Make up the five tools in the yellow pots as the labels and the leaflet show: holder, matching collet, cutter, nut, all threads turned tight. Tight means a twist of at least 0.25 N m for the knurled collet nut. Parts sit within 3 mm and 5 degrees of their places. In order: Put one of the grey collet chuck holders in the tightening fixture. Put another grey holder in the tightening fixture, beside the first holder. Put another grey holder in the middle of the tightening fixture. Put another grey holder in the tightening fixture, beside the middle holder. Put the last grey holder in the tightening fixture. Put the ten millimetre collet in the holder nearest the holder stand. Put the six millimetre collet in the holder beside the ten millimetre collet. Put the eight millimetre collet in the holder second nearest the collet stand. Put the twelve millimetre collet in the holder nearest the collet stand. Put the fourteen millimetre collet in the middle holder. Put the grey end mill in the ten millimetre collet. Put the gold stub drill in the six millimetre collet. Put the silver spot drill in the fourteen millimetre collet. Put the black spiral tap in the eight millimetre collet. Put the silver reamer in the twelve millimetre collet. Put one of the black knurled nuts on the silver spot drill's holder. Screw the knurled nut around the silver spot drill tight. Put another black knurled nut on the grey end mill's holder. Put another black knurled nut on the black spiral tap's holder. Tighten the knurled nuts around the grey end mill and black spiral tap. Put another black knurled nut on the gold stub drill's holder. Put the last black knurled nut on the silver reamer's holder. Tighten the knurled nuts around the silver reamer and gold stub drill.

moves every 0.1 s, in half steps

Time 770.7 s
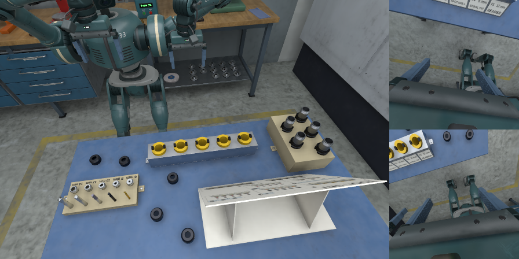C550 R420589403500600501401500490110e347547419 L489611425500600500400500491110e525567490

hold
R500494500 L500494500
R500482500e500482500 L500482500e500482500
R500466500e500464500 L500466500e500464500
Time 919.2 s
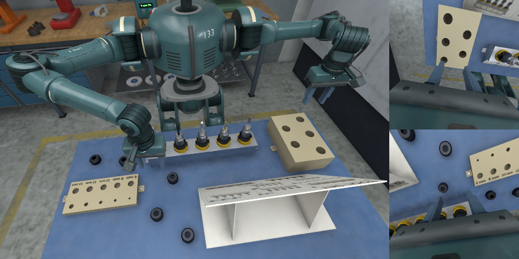C550 R462642327499600500400499493056e395571357 L599619378500600500400500494046e625584445

R504558412497472499500
R504560412500472500500
R504564418498472501500e548532473
R505566427498474501500
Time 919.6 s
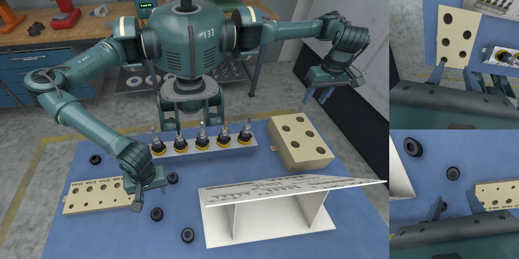C550 R463655309500600500404500472056e404579351 L599619378500600500400500494046e625584445

R503558446498480501500
R502548468497486499500
R501528485
R501510496
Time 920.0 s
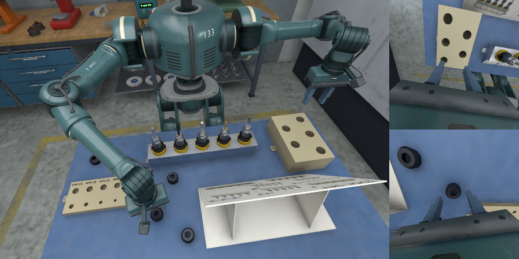C550 R463665301500600500408500462056e410585348 L599619378500600500400500494046e625584445

R502502499500500500500
hold
hold
hold
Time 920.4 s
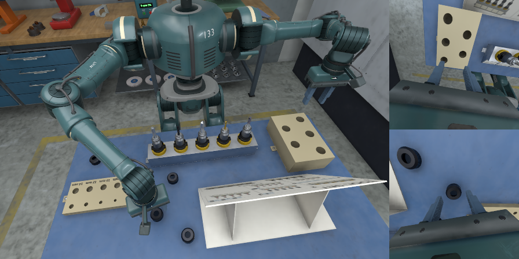C550 R464666301500600500408500462056e410586348 L599619378500600500400500494046e625584445

R501518502
R503538501
R503544501
R502536499
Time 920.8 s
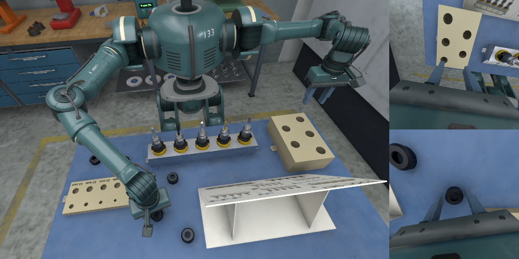C550 R464673301500600500408500462056e411589348 L599619378500600500400500494046e625584445

R500520500
hold
R500500500
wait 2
R500500500500500500474
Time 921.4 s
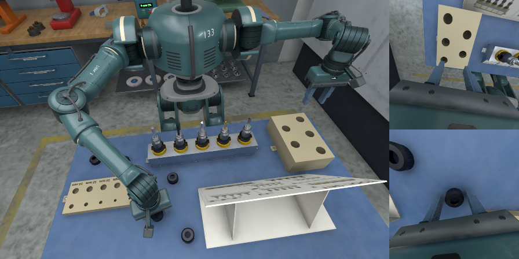C550 R464674301500600500408500462056e412590348 L599619378500600500400500494046e625584445

hold
hold
hold
hold
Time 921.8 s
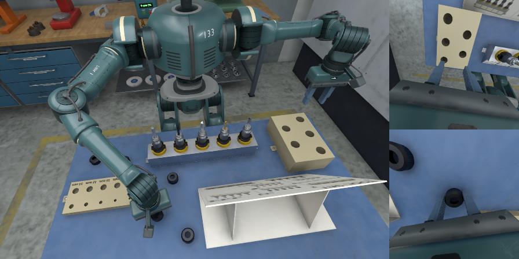C550 R464674301500600500408500462041e412590348 L599619378500600500400500494046e625584445

hold
R501486502500496500500
R504462505500492500500
R511436515500486500500
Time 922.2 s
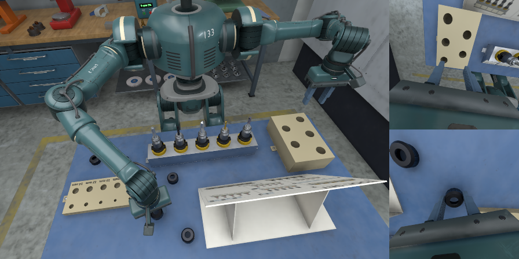C550 R465669302500600499409500458041e411588348 L599619378500600500400500494046e625584445

R522420533500478500500
R531416549500472500500
R538420561501468502500
R541430566503468501500e499456504
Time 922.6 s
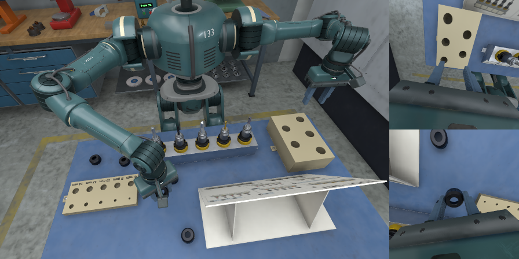C550 R470654311500600499418499442041e408579349 L599619378500600500400500494046e625584445

R544434569502470499500e507460502
R548436573502470499500e509460503
R548436573500470500500
R548438573500472500500
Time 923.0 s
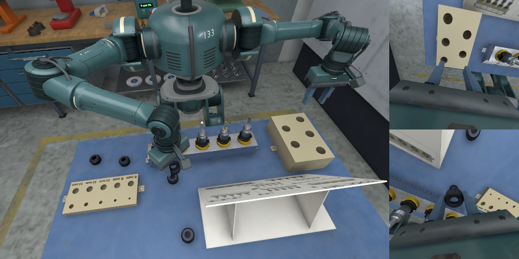C550 R481638328500600499436499424041e409570350 L599619378500600500400500494046e625584445

R548438573503472501500
R545438571503472501500
R545436571500472500500
R548438573500470500500
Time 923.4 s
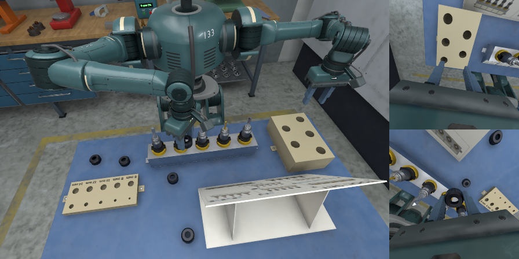C550 R491624344500600499453499412041e415563350 L599619378500600500400500494046e625584445

R548440573502470499500
R548452573502466499500
R548468574500462500500e551474500
R539494561500464500500e546488497
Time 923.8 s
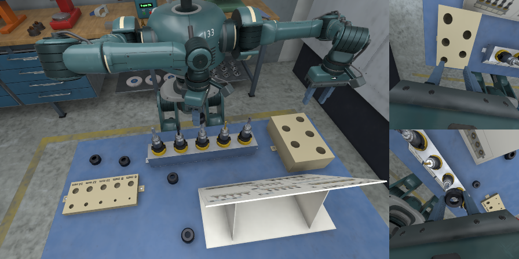C550 R501615360500600499478499403041e425557350 L599619378500600500400500494046e625584445

R523520537500474500500e530506494
R509528514502486499500e511512494
R501514504502494499500
R499502498
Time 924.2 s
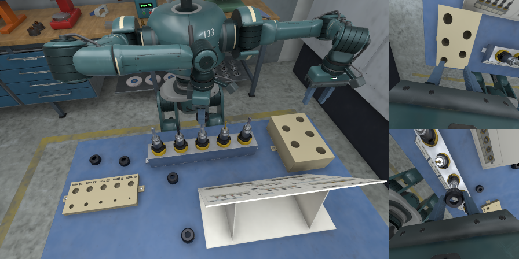C550 R503619363500600500487500401041e429558349 L599619378500600500400500494046e625584445

hold
hold
hold
R500518500
R500538500
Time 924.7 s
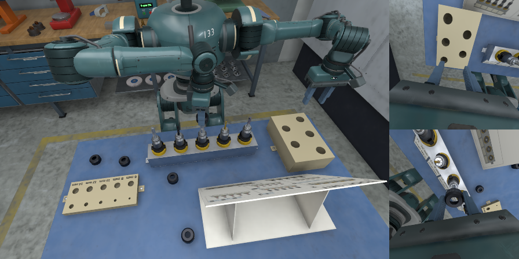C550 R503622362500600500487500401041e429559349 L599619378500600500400500494046e625584445

R500550500
R500552500
R500552500
R500548500
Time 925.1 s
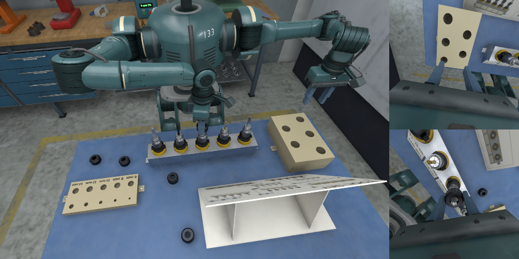C550 R503633362500600500487500401041e430565347 L599619378500600500400500494046e625584445

R500540500
R500530500
R500524500
R500520500
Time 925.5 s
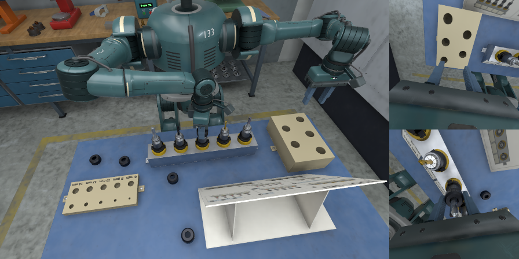C550 R503640363500600500487500401041e431569346 L599619378500600500400500494046e625584445

hold
R499506498
hold
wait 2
R499506496500544500500e505490503
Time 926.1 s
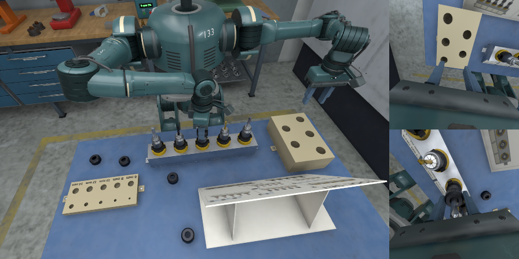C550 R503640363500600500484500401041e431569346 L599619378500600500400500494046e625584445

R499506496500590500500
R499506496500608500500
R499506496500610500500
R499506498500610500500e506486504
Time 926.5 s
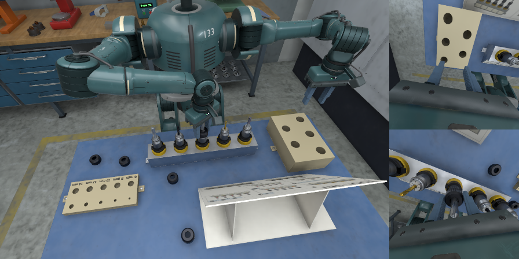C550 R503640363500600500419500441041e432566346 L599619378500600500400500494046e625584445

R499506498499610498500
R499506498497610499500
R499506496499612498500
R499506498499610498500e501484504
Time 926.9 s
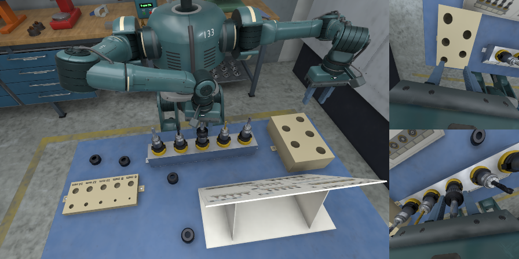C550 R503640363500600500402500517041e432563347 L599619378500600500400500494046e625584445

R499506498499608498500
R499504498499608498500
R499504498499610498500e504480507
R499504498499610498500
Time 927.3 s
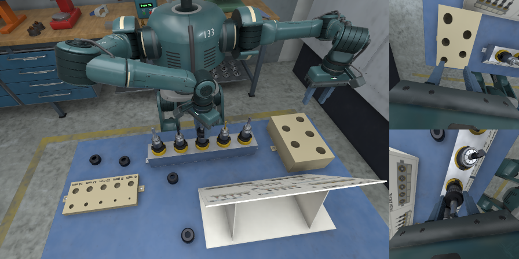C550 R503640363500600500444499583041e433559349 L599619378500600500400500494046e625584445

R499504498497610499500
R499504496497608499500
R499504496497610499500e510476509
R499504496497612499500
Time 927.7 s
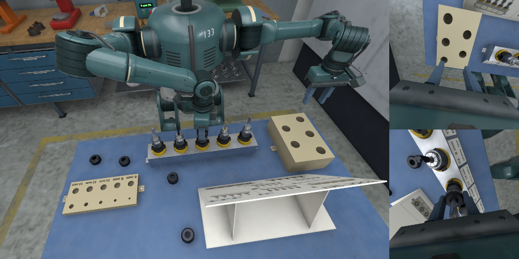C550 R503640363500600501520499598041e435555350 L599619378500600500400500494046e625584445

R499504496497612499500
R499504496497608499500
R499504496497608499500e516470516
R499504496498610501500
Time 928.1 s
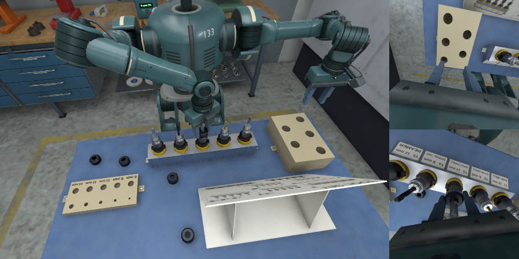C550 R503640363500600501584499554041e437550352 L599619378500600500400500494046e625584445

R499504496498610501500
R499502496498608501500
R499502498498608501500
R499502498498610501500
